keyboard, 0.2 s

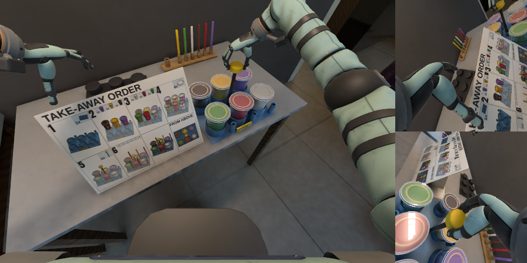R 135 348 510, 1 100 0, -99 1 12, 43, tips 12 8 105, 20 63 105, 5 63 105. L -293 258 306, 1 100 0, -24 0 -97, 81, tips 13 24 95, 18 -102 96, 3 -103 97. Base. Head 0 52. Camera 583, 0 83 55, 100 0 0

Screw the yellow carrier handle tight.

R> d1 f1 e22 x17 thumb 0 7 -1 index 0 -4 -1 middle 0 -3 -1 L> d1
